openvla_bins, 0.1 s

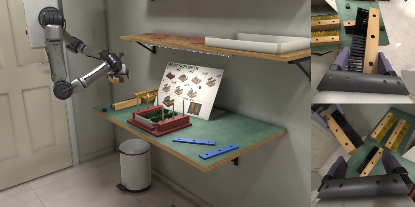R -220 -177 1937, 11 37 92, 99 1 -12, 92. L -297 -203 2142, 33 79 -51, -92 15 -36, 69. Base. Camera 638, -3 -95 -31

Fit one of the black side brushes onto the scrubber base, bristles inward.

126 126 133 128 115 123 251 128 128 128 128 128 128 155 128 128 128
